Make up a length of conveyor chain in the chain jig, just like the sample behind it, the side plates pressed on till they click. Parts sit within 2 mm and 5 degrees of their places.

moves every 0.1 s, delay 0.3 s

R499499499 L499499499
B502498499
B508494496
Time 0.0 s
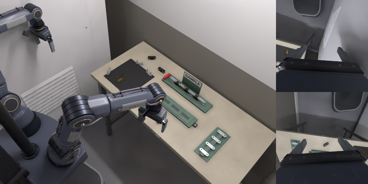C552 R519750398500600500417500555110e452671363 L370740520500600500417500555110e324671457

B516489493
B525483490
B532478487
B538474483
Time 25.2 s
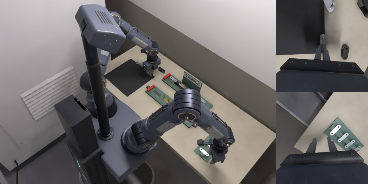C552 R595791374500600500502500600037e544673372 L526806529500600501581500558004e467695522

hold
L499494500
L500486498
L506471488500499500500
L513461476500498501500
L520467464500498502500
L525480456499498502500
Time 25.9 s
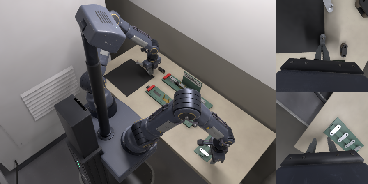C552 R595791374500600500502500600037e544673372 L527799527500600500581500559004e465692520

L528489451
L527495451500499501500
L528496450500498502500
L528496450
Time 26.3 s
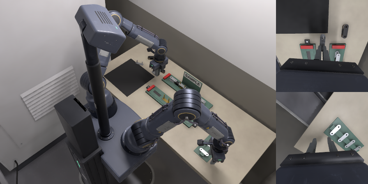C552 R595791374500600500502500600037e544673372 L538789508498600500579502561004e473688512

L528496451499498501500
L528496450499498501500
L528497451500498501500
L528496451500498501500
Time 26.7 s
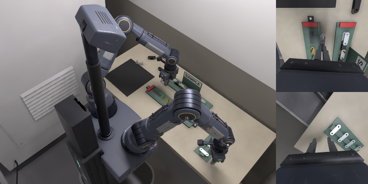C552 R595791374500600500502500600037e544673372 L549788489495600500578504563004e483689506

L528496450
L528497451499499501500e530518471
L527503452499498501500e531522470
L525510454500498501500e530524468
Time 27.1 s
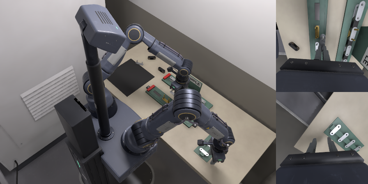C552 R595791374500600500502500600037e544673372 L562786467493600499576506565004e498693494

L519520464500498501500
L513528476
L506524489
L501516497
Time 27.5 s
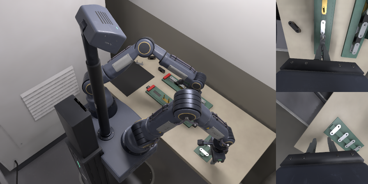C552 R595791374500600500502500600037e544673372 L574789446490600499574508567004e511702480

L499508500
L499502501500499500500
hold
hold
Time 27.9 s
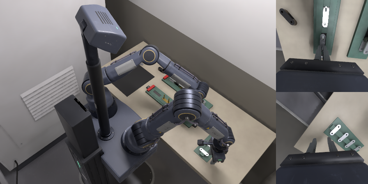C552 R595791374500600500502500600037e544673372 L576799441490599498573508567004e517710475

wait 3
L498499500
hold
hold
L498505501
L498511502
L499510502
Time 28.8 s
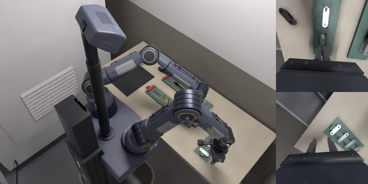C552 R595791374500600500502500600037e544673372 L576799442490599498573508568004e517710475

L501504500
L502500500
L502500500500500499500
L500500500501500494500
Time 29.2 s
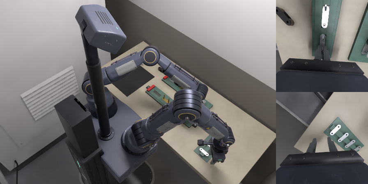C552 R595791374500600500502500600037e544673372 L576802442490599498573509568004e518712475

L500500500502500490518
L500499500501501492500
L500499500
hold
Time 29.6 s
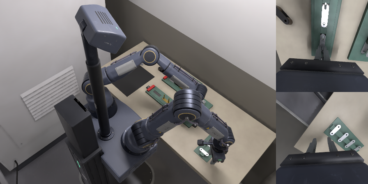C552 R595791374500600500502500600037e544673372 L577803442497600500573503568004e517709475

hold
hold
hold
hold
hold
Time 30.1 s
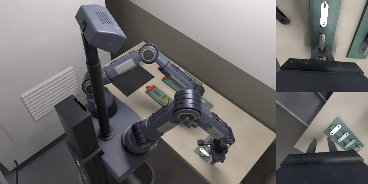C552 R595791374500600500502500600037e544673372 L577803442500600500574500568022e516708475

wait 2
L499486500501499500516
R497498501 L498473503
R491493508 L493467517
R483488517 L486470533
R471491530 L483480545
R461498540 L481492550
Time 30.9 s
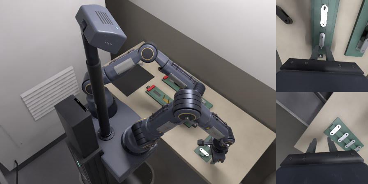C552 R595791374500600500502500600037e544672372 L577797442500600501573500568028e514705475

R457502545 L481498553
R457504545 L481499553
R456505545 L480500554500500500500
R455504545 L480500554
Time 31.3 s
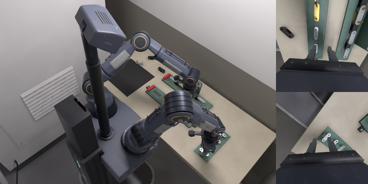C552 R584788387500600500502500600037e535670369 L571789461500600501573500568038e505697487

R456504545 L480500553
R456505546 L480500554500500500500e477501527
R456505546 L480500554
R457506545 L480500554
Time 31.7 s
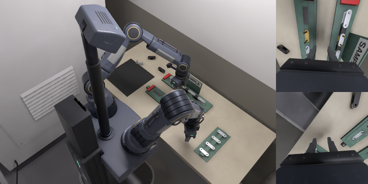C552 R565790407501600499501501600037e535670369 L563789484500600500573500568038e495694500

R460508540501500501500 L480501554
R468511533 L481501552
R480513520 L481502552
R491512509 L481505551
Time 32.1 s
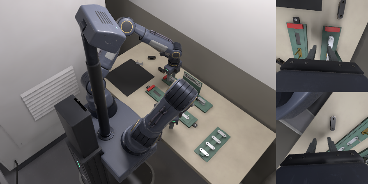C552 R546793427501600499501501600037e540670383 L554789509500600500573500568038e484695511

R498507502 L484512543
L488518533
L493518518
L497514506
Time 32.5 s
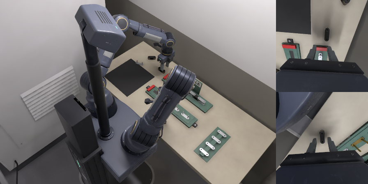C552 R537798436500600499501501600037e541671398 L546791532500600500573500568038e477697519

L499507500
hold
hold
hold
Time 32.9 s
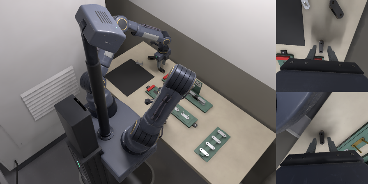C552 R537799436500600500501500600037e541671399 L543799541500600500573500568038e476702523

hold
L500499499
L501499498
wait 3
R500511500500502500500
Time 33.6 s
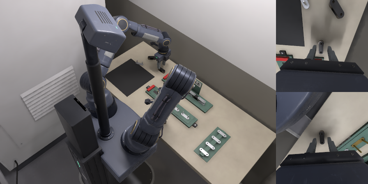C552 R537799436500600500501500600037e541671399 L543799541500600500573500568038e477702523

R501522500501504500500
R501519499 L499500500
R500511498500501500500
hold
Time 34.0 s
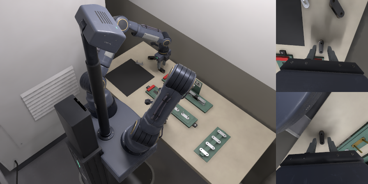C552 R537801436500600500503500600037e542672402 L543798541500600500573500568038e477702523

hold
hold
R499500500500500500462
hold
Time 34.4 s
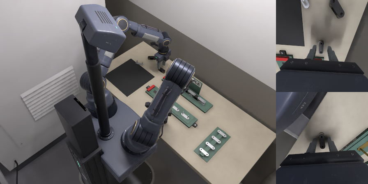C552 R538806436500600500505500600037e543674410 L543799541500600500573500568038e477702523

hold
hold
hold
hold
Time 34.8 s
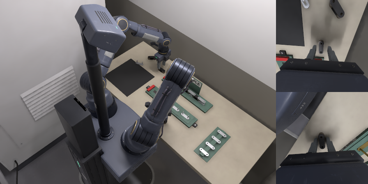C552 R538807436500600500505500600017e543674410 L543799541500600500573500568038e477702523

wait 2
R500494499
R503487501500503499500
R517478509500515500500
R533472519500527500500
